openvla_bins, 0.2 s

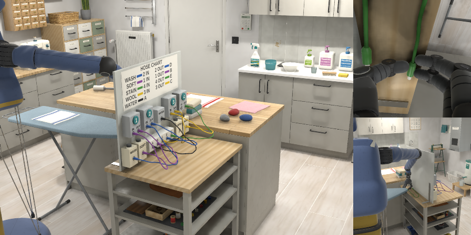R -159 160 3088, 6 90 44, -91 -13 40, 9, tips 0 -17 158, 15 15 159, -15 14 161. Base. Camera 1134, -2 -95 -32

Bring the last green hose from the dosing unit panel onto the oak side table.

128 128 128 128 128 128 17 128 127 128 128 127 128 128 130 128 128 128 128
